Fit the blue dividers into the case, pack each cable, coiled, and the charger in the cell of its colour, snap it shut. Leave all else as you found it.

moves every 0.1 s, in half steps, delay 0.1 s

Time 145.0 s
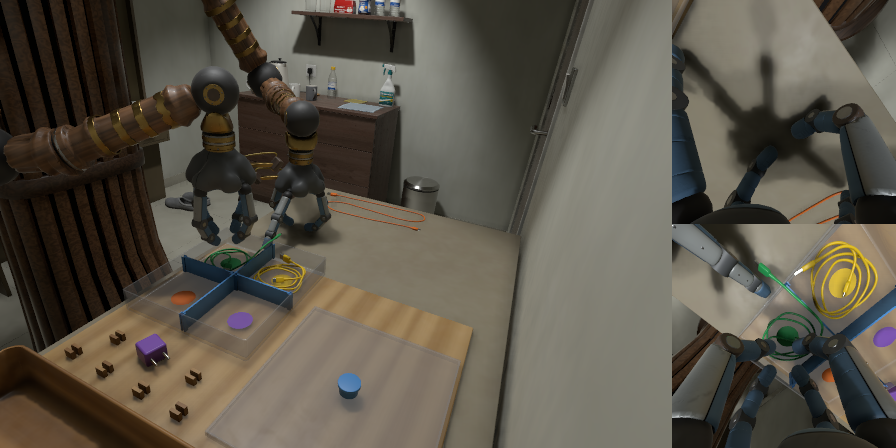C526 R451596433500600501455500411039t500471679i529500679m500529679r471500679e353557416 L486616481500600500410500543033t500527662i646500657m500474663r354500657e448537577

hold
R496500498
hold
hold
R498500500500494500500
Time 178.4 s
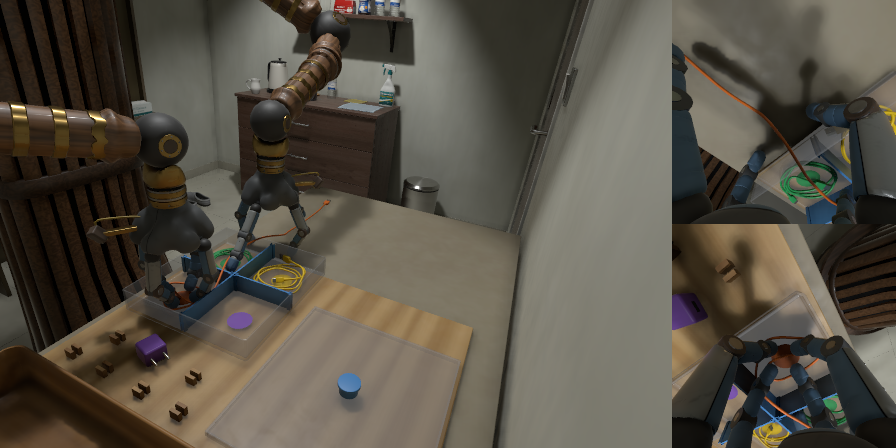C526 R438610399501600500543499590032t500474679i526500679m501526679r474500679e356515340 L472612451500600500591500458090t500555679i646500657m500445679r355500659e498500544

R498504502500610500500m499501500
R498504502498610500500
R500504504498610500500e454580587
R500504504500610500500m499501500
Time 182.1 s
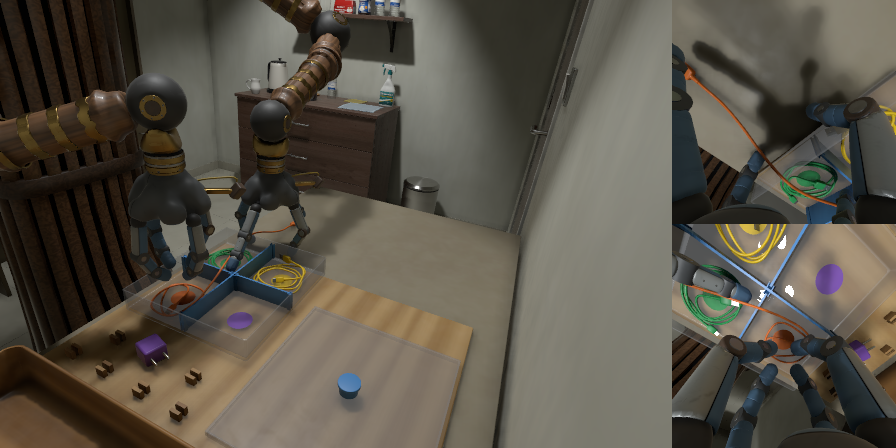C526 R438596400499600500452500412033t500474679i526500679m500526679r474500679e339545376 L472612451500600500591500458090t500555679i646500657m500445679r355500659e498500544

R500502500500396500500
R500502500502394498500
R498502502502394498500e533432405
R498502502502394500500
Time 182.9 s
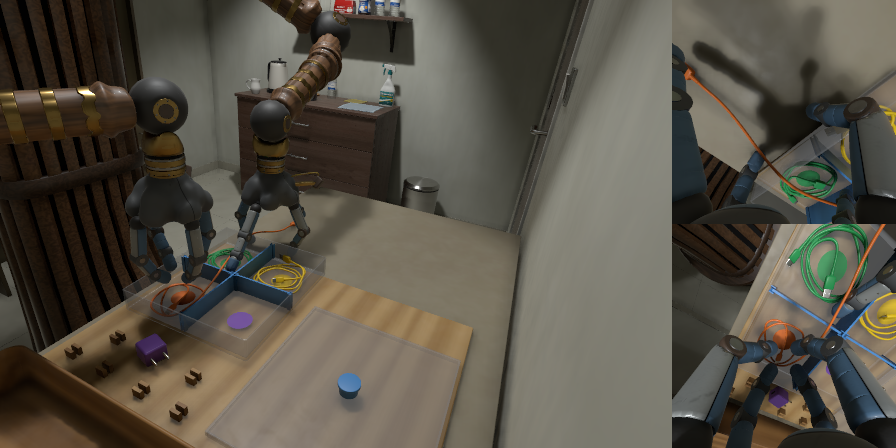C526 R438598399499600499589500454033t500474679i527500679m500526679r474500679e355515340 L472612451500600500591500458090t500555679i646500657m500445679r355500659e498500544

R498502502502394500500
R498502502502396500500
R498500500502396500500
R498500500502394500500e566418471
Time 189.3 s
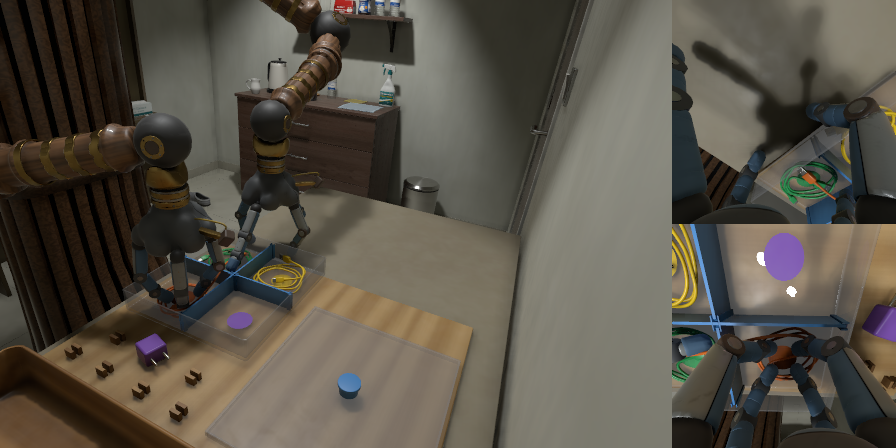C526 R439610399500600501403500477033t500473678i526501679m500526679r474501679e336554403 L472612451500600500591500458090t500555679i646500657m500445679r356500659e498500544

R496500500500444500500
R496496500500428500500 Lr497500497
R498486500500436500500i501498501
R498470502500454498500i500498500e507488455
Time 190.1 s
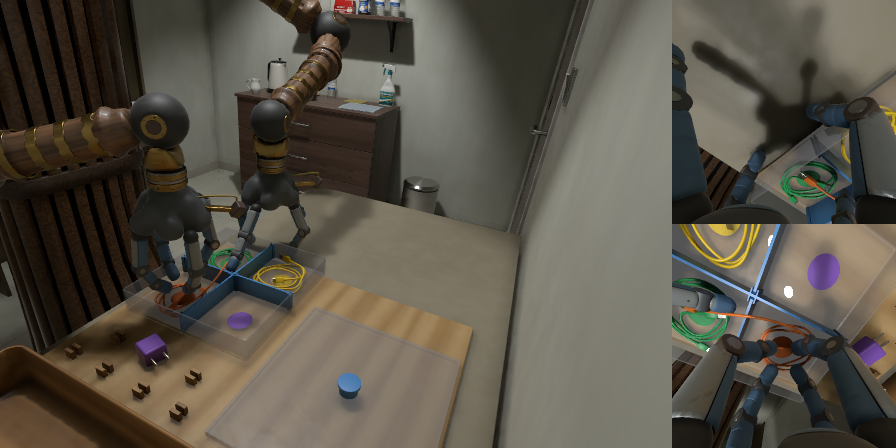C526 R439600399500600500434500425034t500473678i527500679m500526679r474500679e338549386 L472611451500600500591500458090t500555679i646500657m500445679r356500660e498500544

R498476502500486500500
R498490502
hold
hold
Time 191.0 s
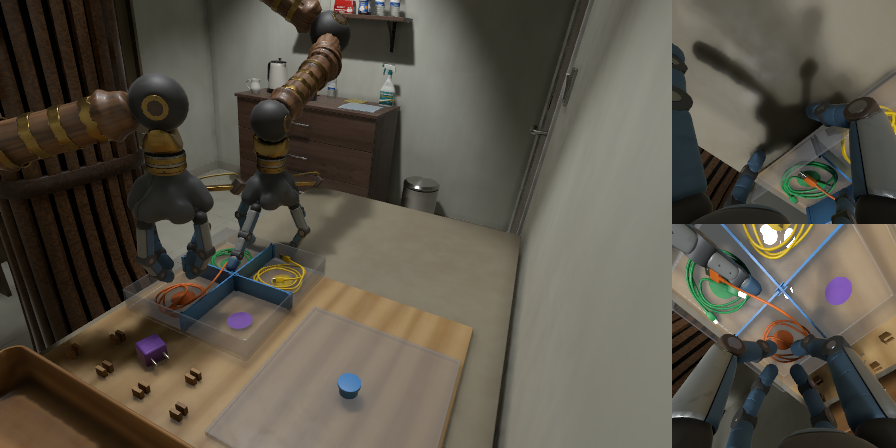C526 R439596399499600500479499402034t500473678i527500678m500526679r474500679e340542371 L472612451500600500591500458090t500555679i646500657m500445679r356500660e498500544

R498502502502392500500
R498502502502394500500e535432405
R498502500502394500500
R498502502502394500500
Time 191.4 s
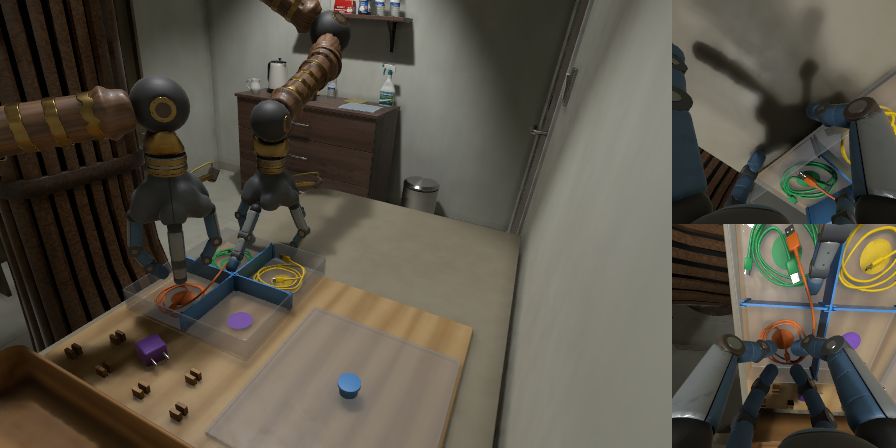C526 R439597399499600499557499418034t500473678i527500678m500526679r474500679e348528351 L472612451500600500591500458090t500555679i646500657m500445679r356500660e498500544

R498502502502394500500
R500502502502394500500
R500502502502394500500e555418442
R498502500502394500500
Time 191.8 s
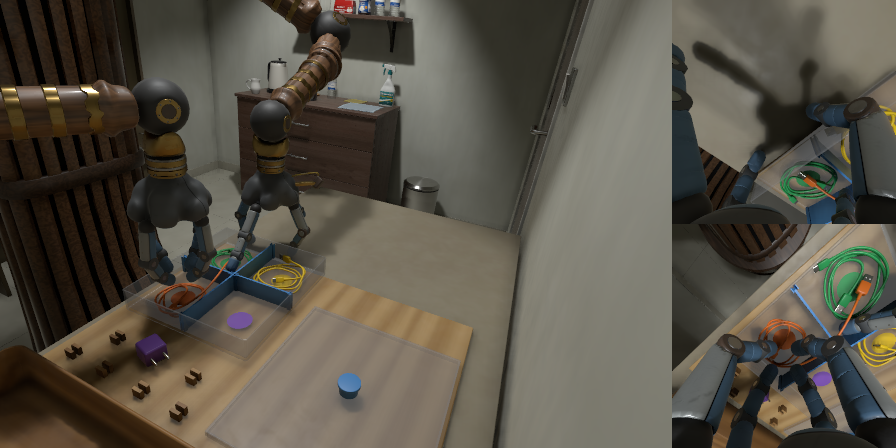C526 R439598399500600499597500475034t500473678i527500678m500526679r474500679e355516340 L472612451500600500591500458090t500555679i646500657m500445679r356500660e498500544

R498502500502394500500
R498502502502394500500
R498500502500394500500e566420471
R500500502500394500500
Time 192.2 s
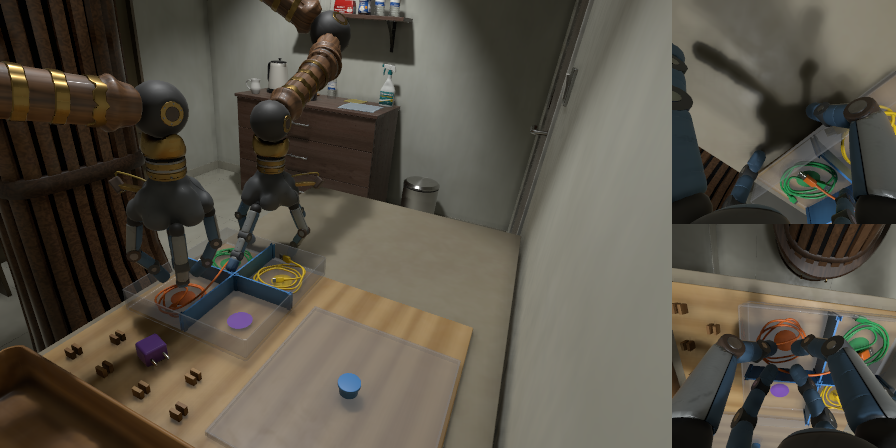C526 R439599399500600499579500561034t500473678i527500678m500526679r474500679e371494329 L472612451500600500591500458090t500555679i646500657m500445679r356500660e498500544

R500500502502394500500
R498502502502394500500
R498502502500394500500e572424500
R500502502500394500500
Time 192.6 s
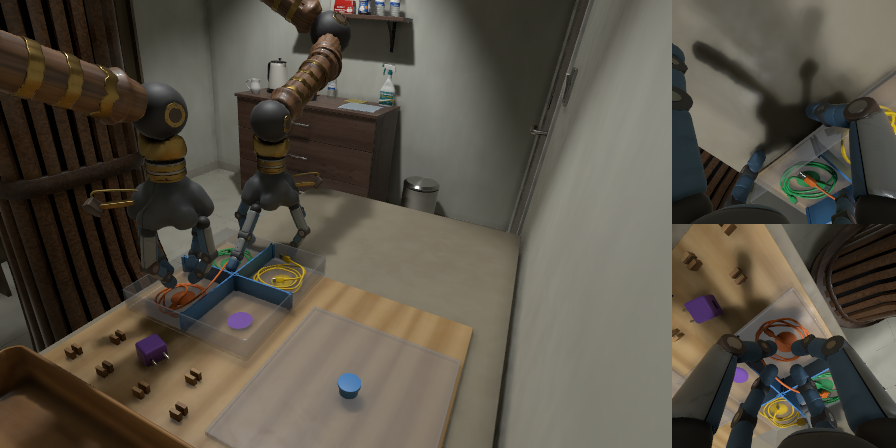C526 R439599400501600500520500598034t500473678i527500678m500526679r474500679e382481327 L472612451500600500591500458090t500555679i646500657m500445679r356500660e498500544

R500500502500394500500
R498500502500394500500
R498500502500394500500
R498502500500394500500
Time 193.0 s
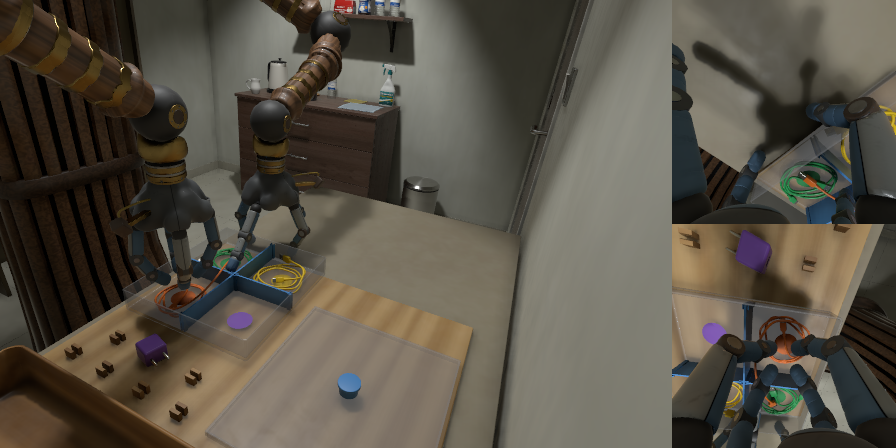C526 R439600400501600500435500576034t500473678i527500678m500526679r474500679e401462330 L472612451500600500591500458090t500555679i646500657m500445679r356500660e498500544

R500502502500394502500
R500500502500396502500e581432550
R500500502500400500500e562446541
R498500502500404500500e530476522
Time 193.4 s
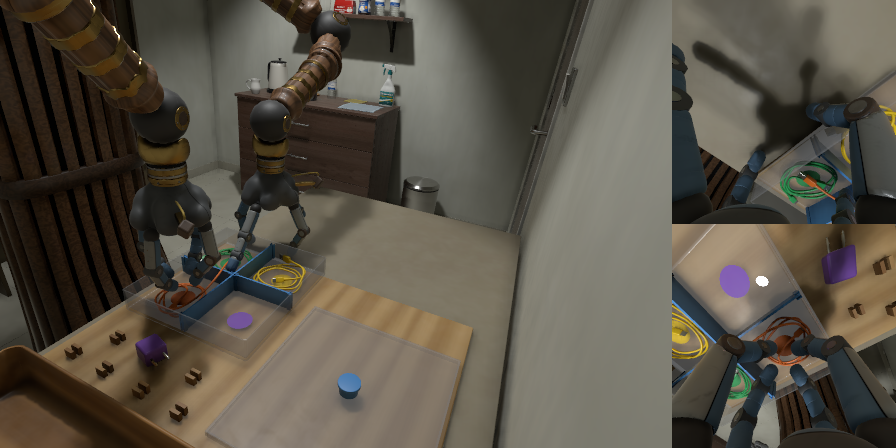C526 R439601400500600500400500506034t500473678i527500678m500526679r474500679e416449339 L472612451500600500591500458090t500555679i646500657m500445679r356500660e498500544

R496506502500408500500e511502509
R496512500500408500500e502514502
R498518500500426500500e496522498
R500528500500462500500e494532497
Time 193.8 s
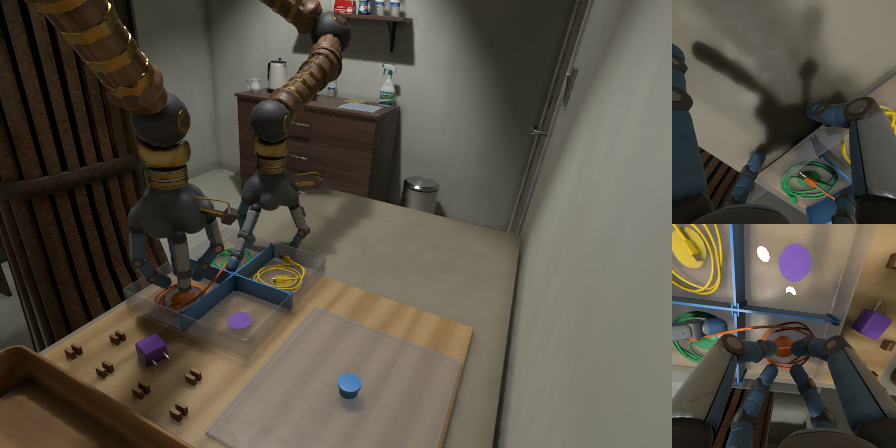C526 R439602400500600500416500446034t500473678i527500678m500526679r474500679e417450340 L472612451500600500591500458090t500555679i646500657m500445679r356500660e498500544

R498536502e494542499
R498532502e492536497
R498520502e492526497
R498508502e487520492
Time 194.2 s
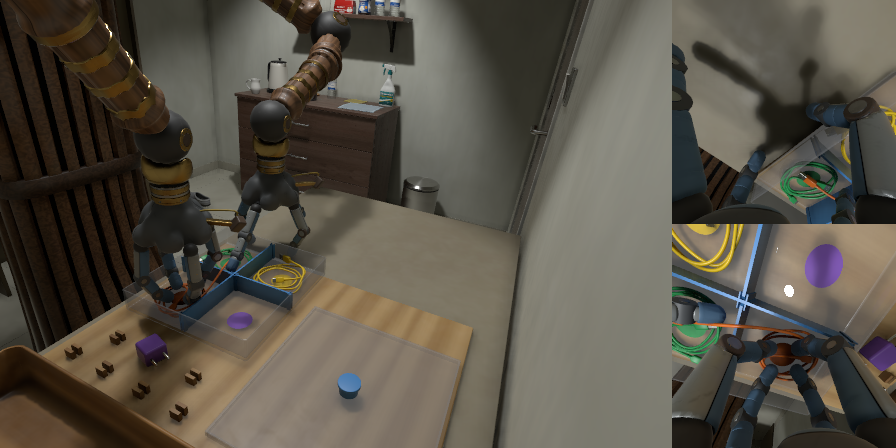C526 R439610400499600500426500433034t500473678i527500678m500526679r474500679e415459339 L472612451500600500591500458090t500555679i646500657m500445679r356500660e498500544

R498504502500514500500e466534480
R498502500500544500500m500499500r501500500e443552469
R498502500500566500500t500503499i495500498m500494498r506499498
R496502500500582500500t500507497i490500495m500489495r511499495
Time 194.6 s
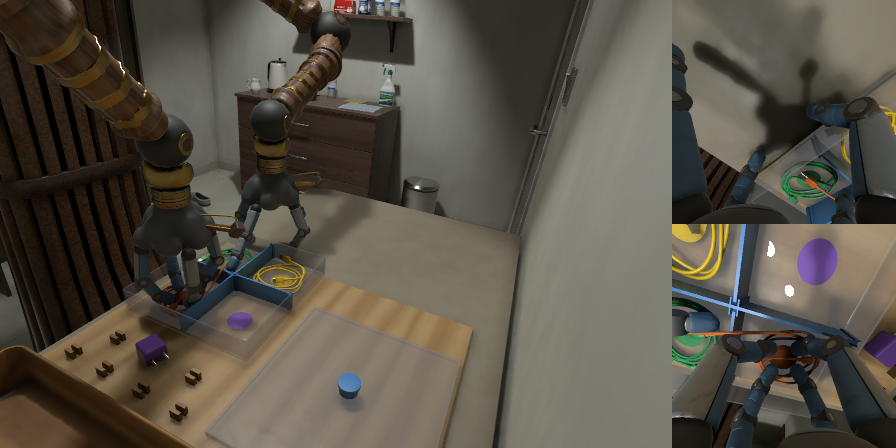C526 R439610400499600500413500450032t500474678i526500678m500526678r474501679e405467334 L472612451500600500591500458090t500555679i646500657m500445679r356500660e498500544

R496502500500596500500t500508496i487500494m500487494r513500494
R498500500498604498500t500497502i504500502m500505502r495500502
R498498502498606498500
R498498502500606500500i511500505
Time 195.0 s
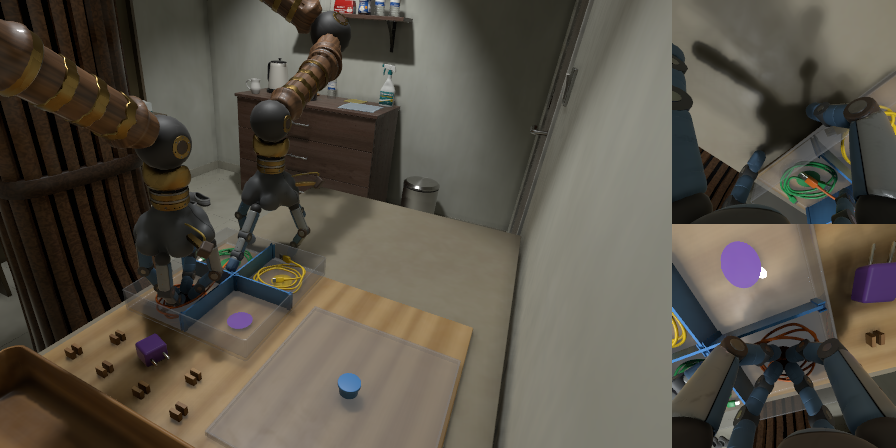C526 R439611399500600501402500521022t500478677i519500675m500519676r482500675e388482329 L472612451500600500591500458090t500555679i646500657m500445679r356500660e498500544

R498500502500606500500r491499504
R498502502498606500500t500498501i505501503r492499504
R498502500498606500500r492498503
R500504500500606500500
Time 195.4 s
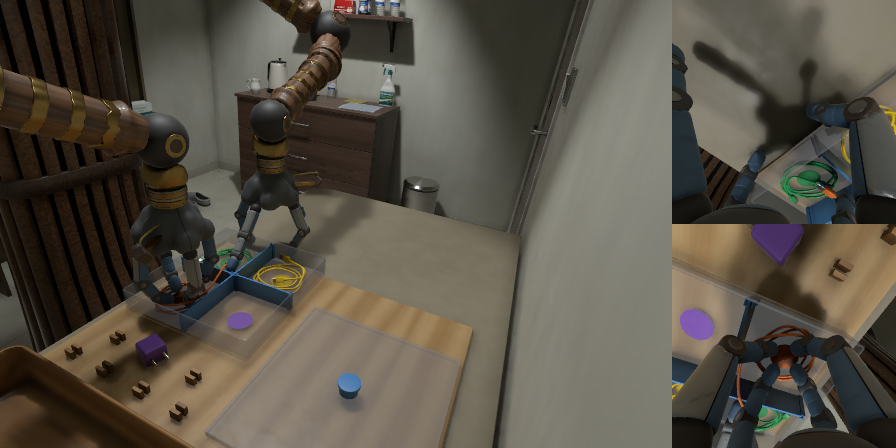C526 R439610400501600501447500585032t500474679i527499679m500526679r476502678e371498331 L472612451500600500591500458090t500555679i646500657m500445679r356500660e498500544

R500504500498606500500t500499500r493496503
R498504500498606502500 Lr498500498
R498504502498606502500i501502500r494495502e435586555 Lr497500497
R498506500498606500500t500501500r495495503
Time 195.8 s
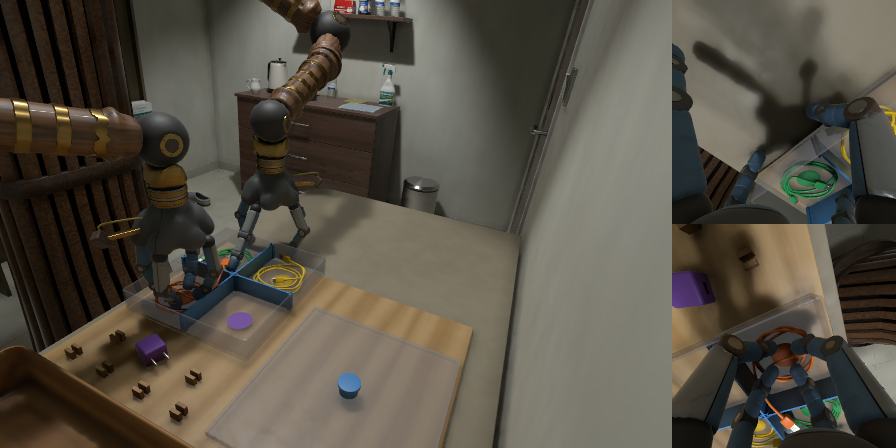C526 R439610400500600501525499597033t500473679i528500680m500526679r473502679e356516340 L472612451500600500591500458090t500555679i646500657m500445679r356500660e498500544

R498504500498608500500r495494503
R498504498498602502500i499500500
R498506500500592502500i499500499r495493502
R496506500500588502500i498499499e473548555
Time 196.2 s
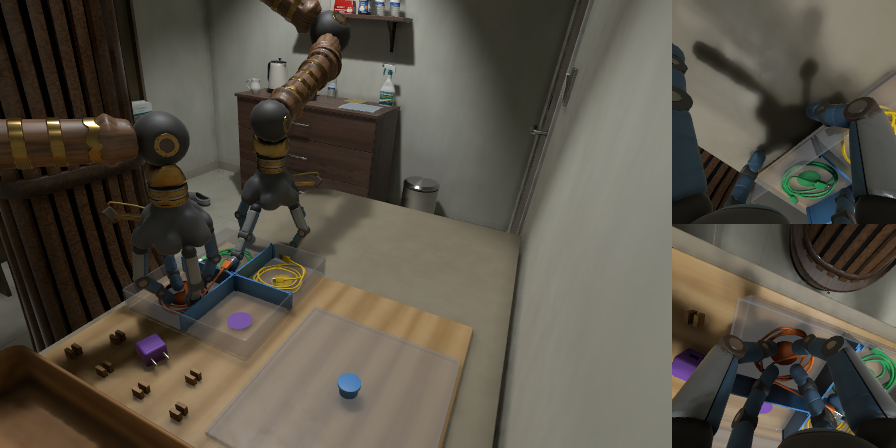C526 R439610400501600500586499551032t500474679i528500680m500526679r474502679e345531355 L472612451500600500591500458090t500555679i646500657m500445679r357500660e498500544

R496506500498596502500r495493502
R496504500498602502500r495493502
R496504502500606502500
R496504502500606500500
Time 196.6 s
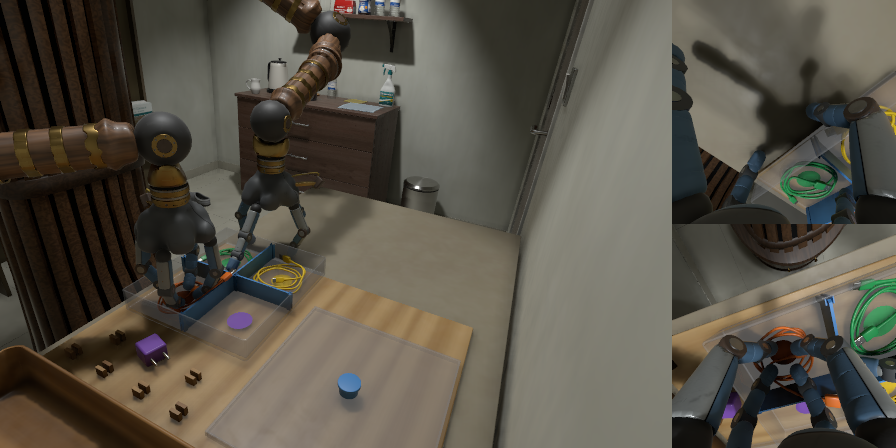C526 R439610399500600499598500480032t500474679i526499679m501525678r473499679e339542371 L472612451500600500591500458090t500555679i646500657m500445679r357500660e498500544

R496504502500606500500r496496502
R498506502500606502500m499502501
R498504502500606502500m499502501
R498504504500606500500m500501500r497497502e500528585
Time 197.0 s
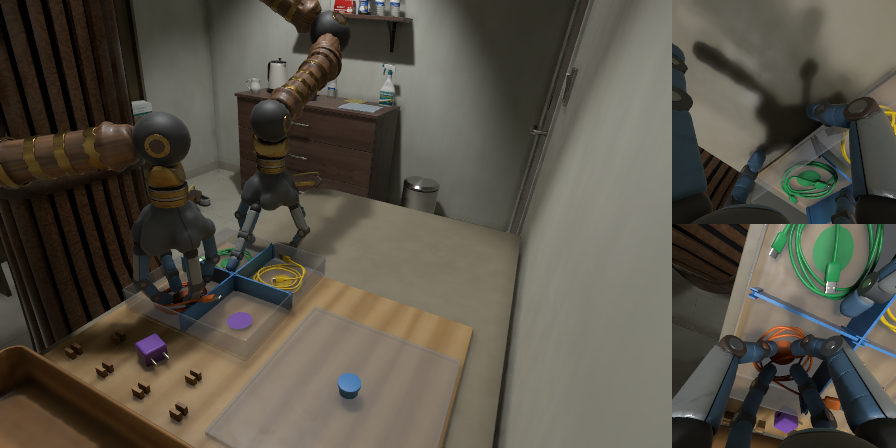C526 R439610399500600500562500421032t500474679i526499679m500526679r473499679e336549386 L472612451500600500591500458090t500555679i646500657m500445679r357500660e498500544

R498504504500606500500
R497504506500606500500
R498504504500602500500m495501501
R498504502500596500500i501502501m498500501r497496502
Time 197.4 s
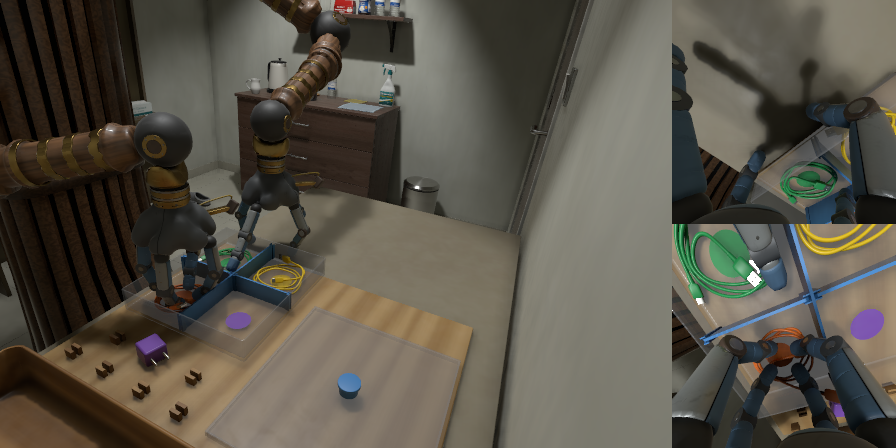C526 R439610399499600500476500403033t500474679i524498678m501526679r473500679e336554403 L472612451500600500591500458090t500555679i646500657m500445679r357500660e498500544

R500504502500592500500i503502501
R500504502498592500500i504502502
R500506504498592500500i503502501m500500499r498497501
R500506504500592498500
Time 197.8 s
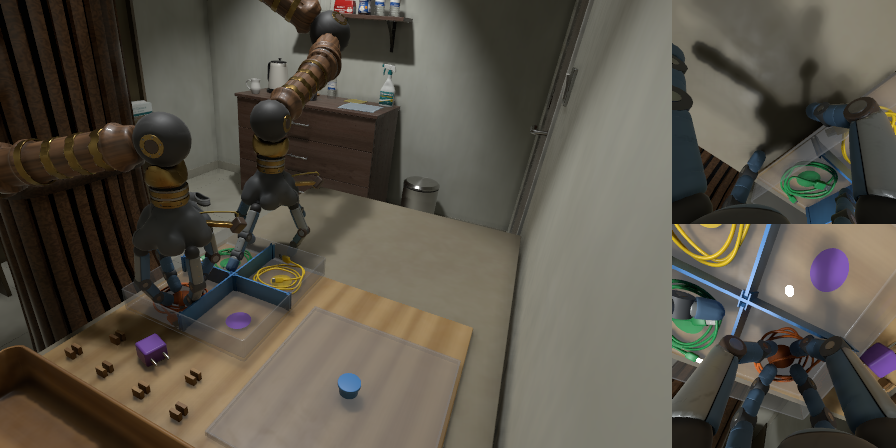C526 R439610399499600500424500435032t500474679i526500679m500526679r473500680e336555405 L472612451500600500591500458090t500555679i646500657m500445679r357500660e498500544

R500504504500576498500r498496501e499498488
R498504502500516500500
R498504502498456500500i501500500r498496501
R500500502498428498500
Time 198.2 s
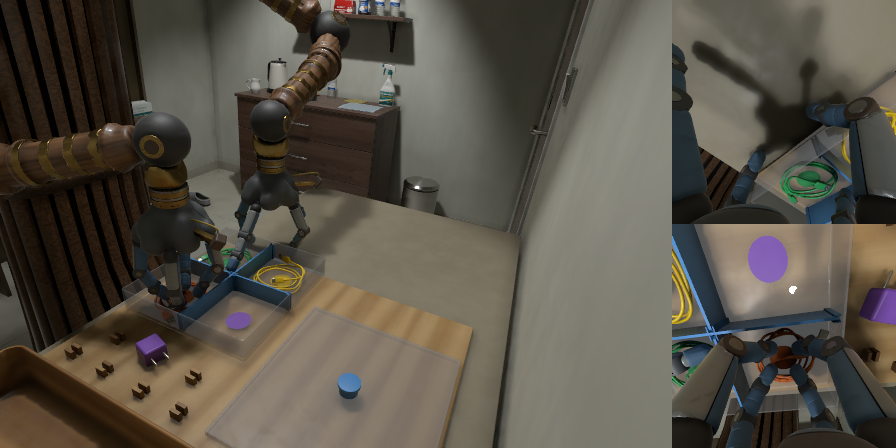C526 R439610399499600501404500470032t500474679i527502679m500526678r474498679e336554401 L472612451500600500591500458090t500555679i646500657m500445679r357500660e498500544

R498492502500428498500i500499500
R496478502500444500500i499499500r497502502e505486454
R496464502500462500500r500503500e510484449
R498452502500474500500r501503499e514482447
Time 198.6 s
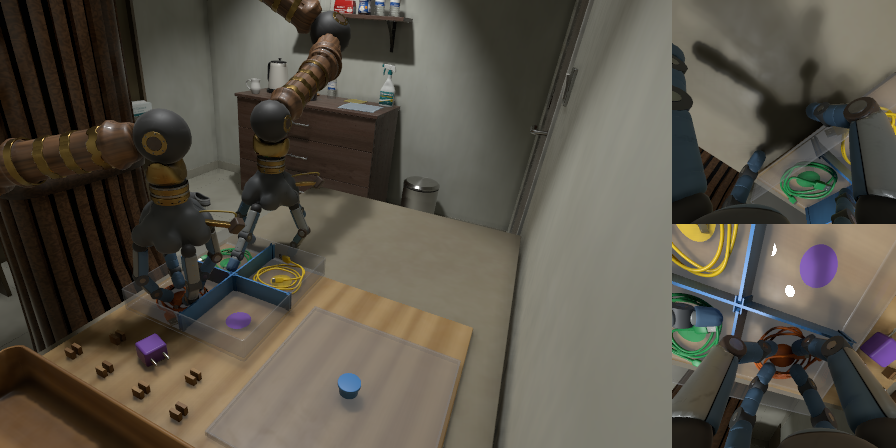C526 R439607400499600500427500431033t500474679i527500679m500526678r472497680e336551391 L472612451500600500591500458090t500555679i646500657m500445679r357500660e498500544

R498450500500480500500e516482448
R500458500500482500500r501501499e515484455
R500470502500484500500e512486465
R498484502500490500500e508492481
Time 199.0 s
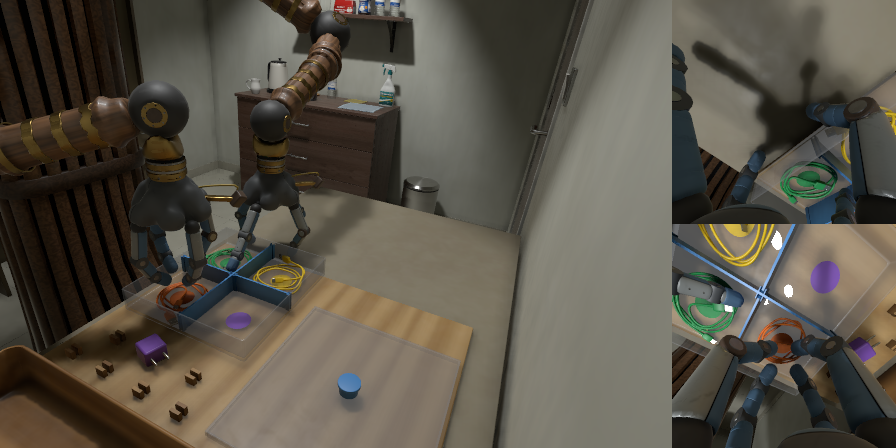C526 R439597399499600500439500421033t500474679i527500679m500526678r473499679e339547381 L472612451500600500591500458090t500555679i646500657m500445679r357500660e498500544

Rr500501500
hold
hold
R500496502500488500500t500497500i503500500m500503501r497500500 L500472502
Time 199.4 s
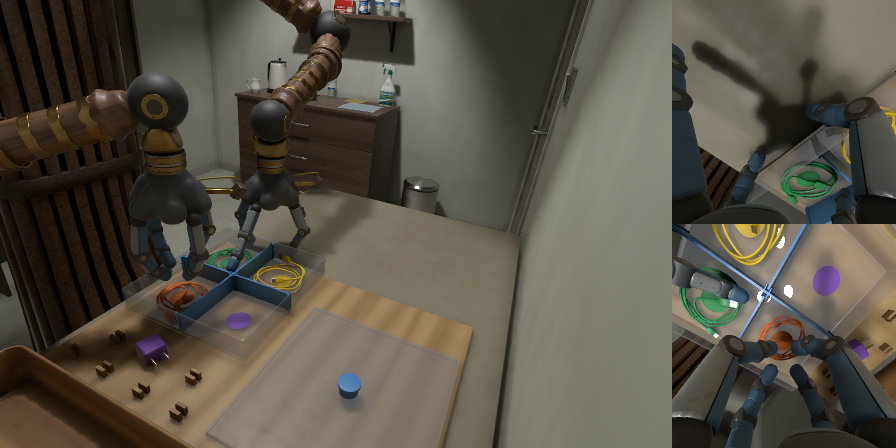C526 R439596399499600500441500419033t500474679i527500679m500526678r474500679e339547380 L472612451500600500591500458090t500555679i646500657m500445679r357500660e498500544

R500490502500474500500t500491500i508500500m500509501r492500500 L500444502
R498484500500460500500r492500500 L502428504
R497482494500450500500 L505426513
R499482476502442498500 L515430540
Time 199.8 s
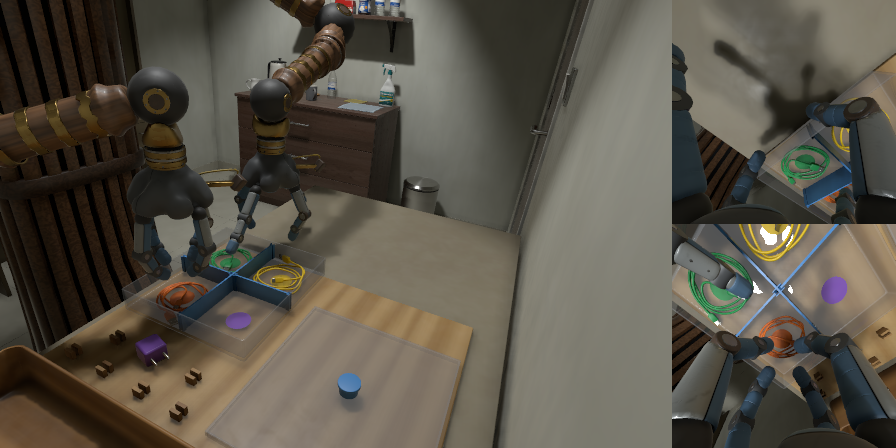C526 R439593399499600499466499406049t500466679i534500679m500534679r466500679e341543372 L473597452500600499591500458090t500555679i646500657m500445679r357500660e501493547

R501486454502438500500 L528440568
R502492428500444500500e501446420 L538450587e506440585
R503498406500452500500e493442423 L541456595
R502502396502458500500e488442432 L543458598
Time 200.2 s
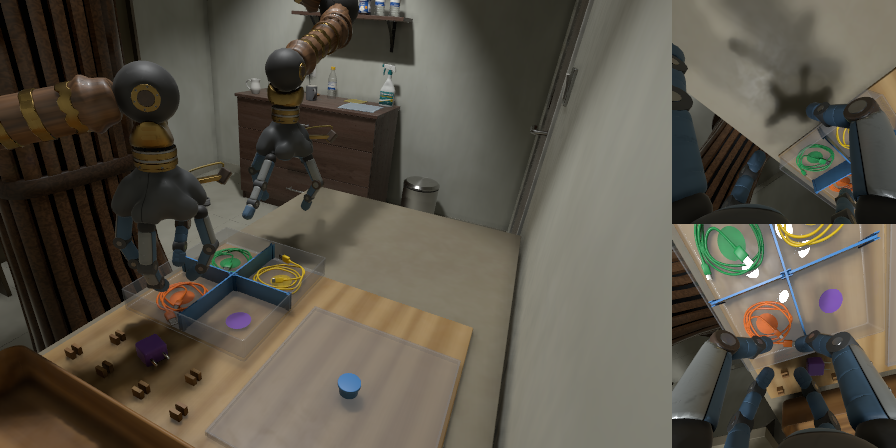C526 R439592384499600499509500400050t500465679i534500679m500535679r465500679e340532356 L481586469500600499591500458090t500555679i646500657m500445679r357500660e502481566

R502502398502462498500e491446443 L543458600
R502502418500468498500e493456455 L541458597
R501500440500476500500 L539460593
R500500470500488500500 L533468578
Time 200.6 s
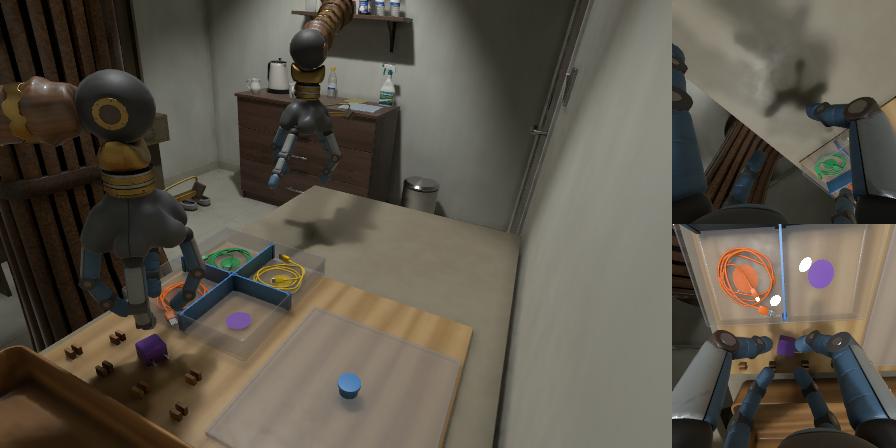C526 R440592366499600500533501406050t500465679i535500679m500535679r465500679e338522346 L490577490500600499591500458090t500555679i646500657m500445679r357500660e497467587

L526476557
R498500502 L513486530
R498498500498500500500 L503496510
L498500500
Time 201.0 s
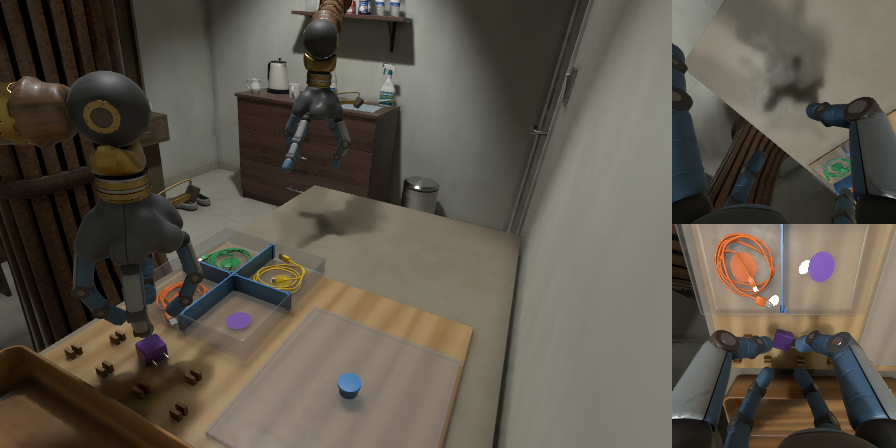C526 R440592364499600500534500406050t500465679i535500679m500535679r465500679e338521345 L494574498500600499591500458090t500555679i646500657m500445679r357500660e494462595

hold
R498500502
hold
hold
R498498504
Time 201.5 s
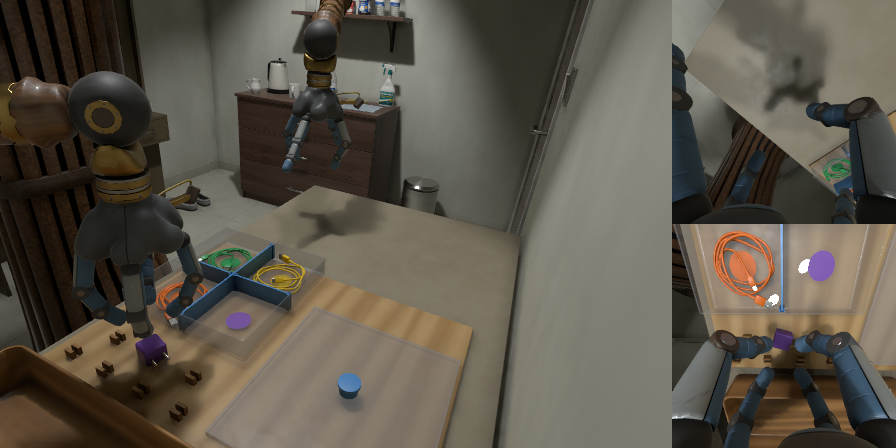C526 R440592364499600500534500406050t500465679i535500679m500535679r465500679e338521345 L494574498500600500591500458090t500555679i646500657m500445679r357500660e494462594

hold
hold
R498500500
L496498500
R498504500502492498500
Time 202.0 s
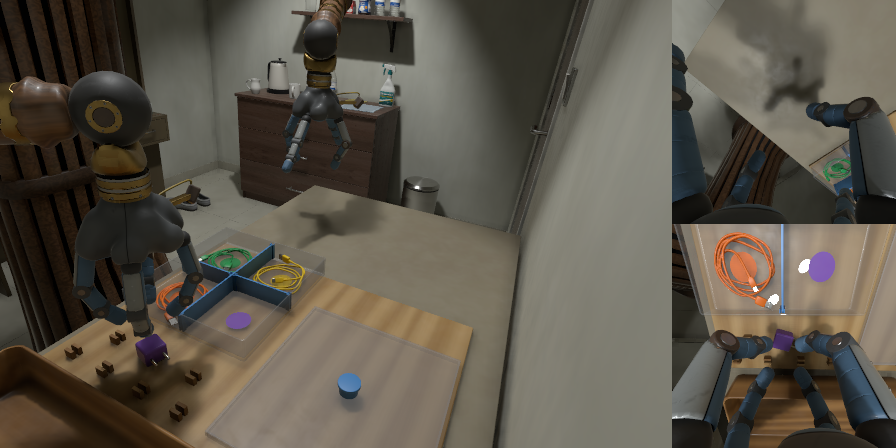C526 R440592365499600500534500406050t500465679i535500679m500535679r465500679e338522345 L494574498500600500591500458090t500555679i646500657m500445679r357500660e494462594

R496510498504478496500
R495520495507464495500
R495526495509450493500
R495530493509448491500e491474477
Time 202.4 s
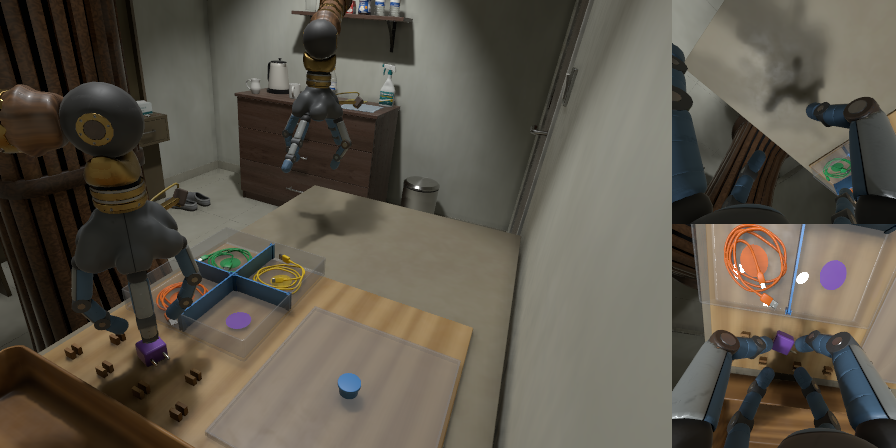C526 R439597364502600504557502418050t500465679i535500679m500535679r465500679e335518343 L494574498500600500591500458090t500555679i646500657m500445679r357500660e494462594

R496528496509454491500
R496528498507466495500
R498528500504480496500
R500532504502490498500
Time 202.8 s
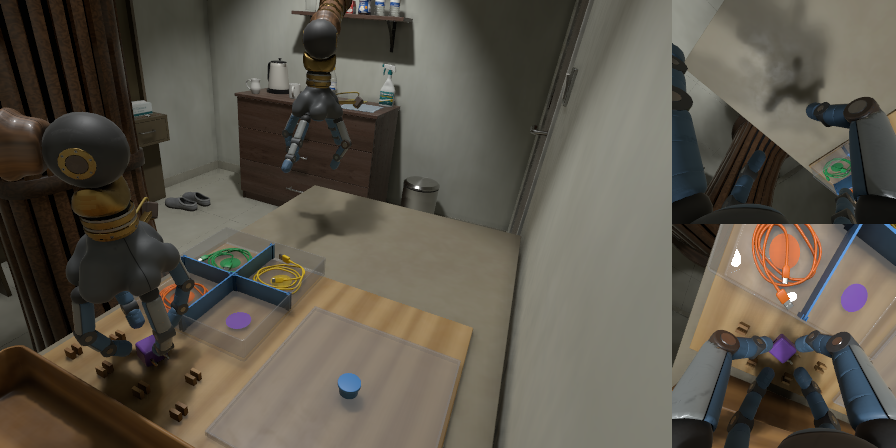C526 R439603363504599510577503436050t500465679i535500679m500535679r465500679e334516340 L494574498500600500591500458090t500555679i646500657m500445679r357500660e494462594

R499534506
R500526504
hold
R500504504t500506500i497499501m500494500r505500500
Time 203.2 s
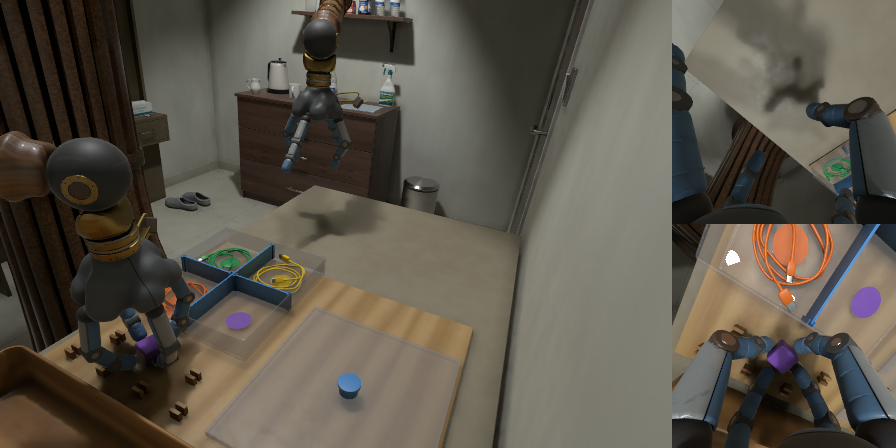C526 R439609364505599511578503437050t500465679i531501678m500535679r465500679e335517342 L494574498500600500591500458090t500555679i646500657m500445679r357500660e494462594

Ri497499501
Rt500506500i496499501m500493500r505500500
Rt500501500i494500500m501493499r506500500
Ri494500500m501492499r505500500
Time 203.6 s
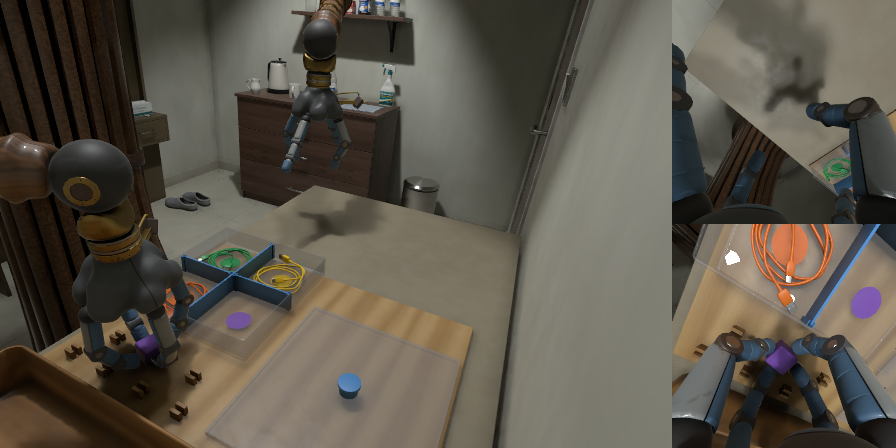C526 R440609364505599511578503437042t500470680i527500679m499531680r471500679e335518342 L494574498500600500591500458090t500555679i646500657m500445679r357500660e494462594

Rt500500499i494500499m501491498r506500499
Ri499500499r506500499
Ri499500499m501492499r501500500
Rm501493499
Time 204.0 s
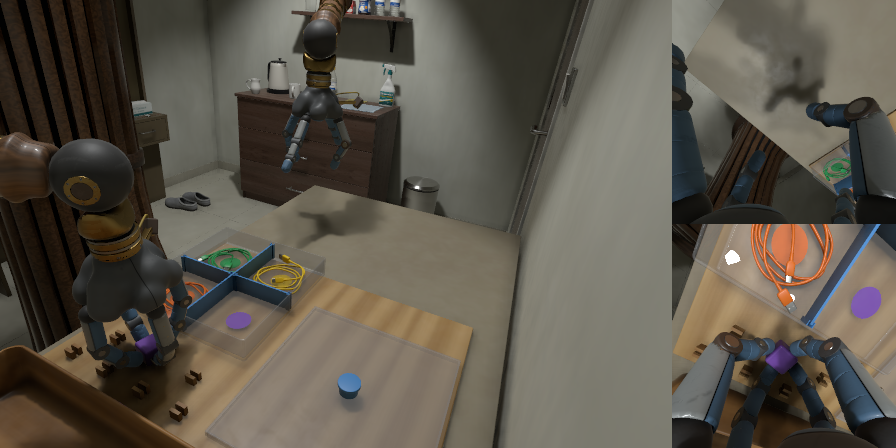C526 R440609364505599510578503437036t500469679i525500679m499524679r474500680e335518342 L494574498500600500591500458090t500555679i646500657m500445679r357500660e494462594

Rm501494499
Rm501493499
Rt500505498i493500497m501493496r508500496
Rt500510496i486500493m501487493r515500493
Rt500514494i481500490m501482489r520500490
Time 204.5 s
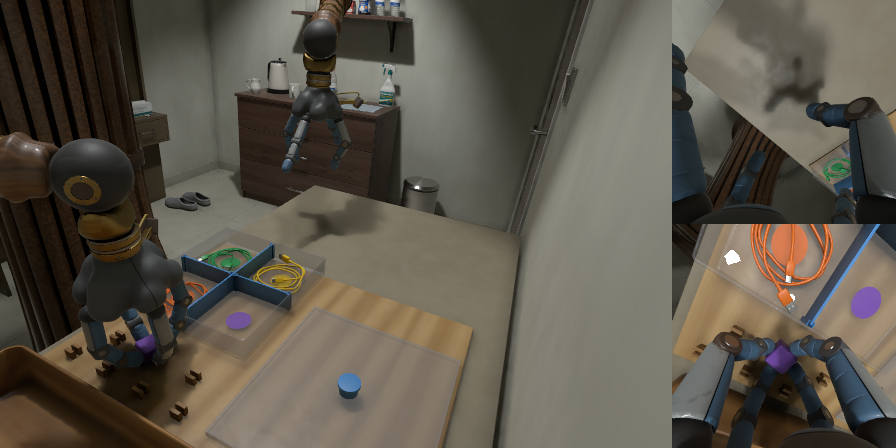C526 R440609364505599510578503437032t500469679i525500679m499521680r475500679e335518342 L494574498500600500591500458090t500555679i646500657m500445679r357500660e494462594

hold
Rr518500491
Rt500508496i487501494m500488494r512500494
hold
hold
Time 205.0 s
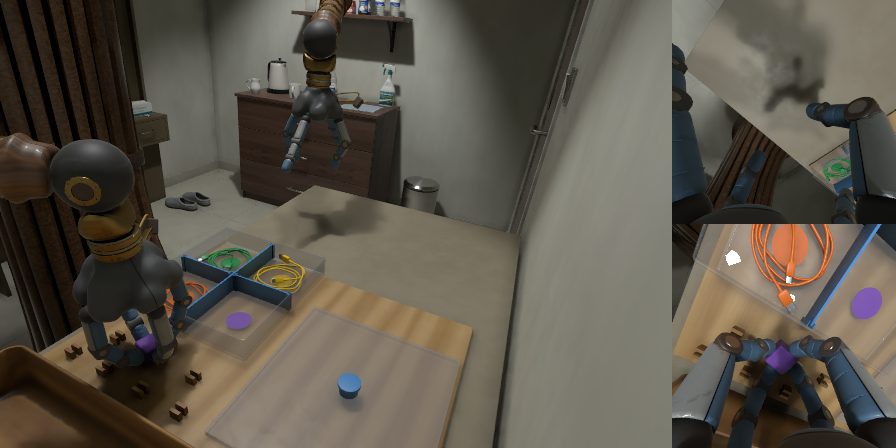C526 R440609364504599511578503437031t500470679i524500679m500521679r476500679e335518342 L494574498500600500591500458090t500555679i646500657m500445679r357500660e494462594

Ri487500494
hold
R498498500
hold
R498498500
hold
R498498500
R498494500
R498472500
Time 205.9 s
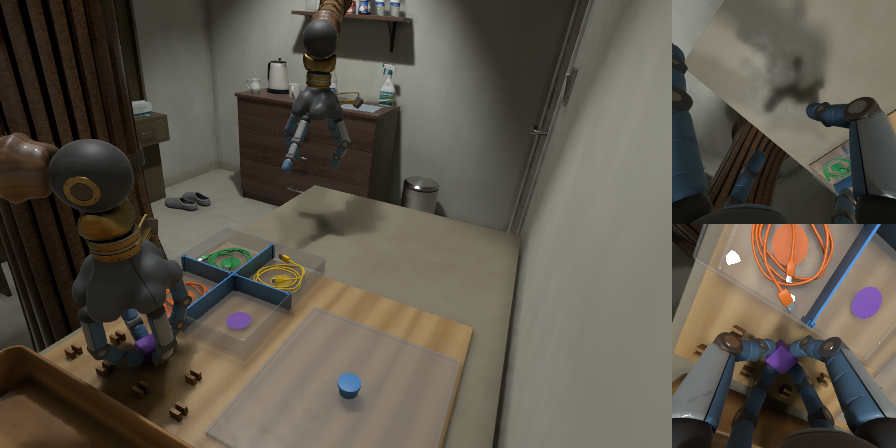C526 R440608364504599511578503437031t500470679i524500679m500521679r476500679e335517342 L494574498500600500591500458090t500555679i646500657m500445679r357500660e494462594

R500450502
R505436505e508478483
R515436512t500509496i486500493m499487493r513499494e520480482
R540458535t500511495i484500492m499485492r515499493e551496494
